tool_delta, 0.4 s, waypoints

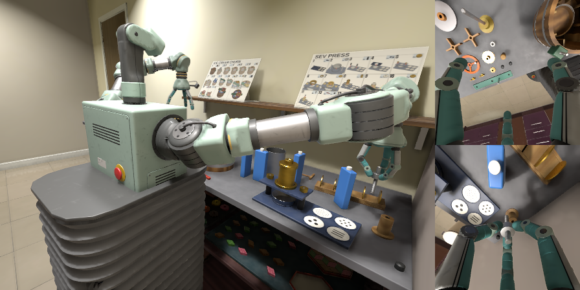R 502 238 561, 1 100 -6, 89 -3 -46, 20, tips 0 -18 146, 15 9 146, -16 9 145. L -200 118 1158, 0 100 0, 80 0 -60, 142, tips 0 82 147, 71 -41 147, -71 -41 147. Base. Camera 1213, 1 28 96, 100 -4 0

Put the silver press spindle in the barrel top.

R490397444499503480485t500515493i481488489m519490489 L500500500 B500500500
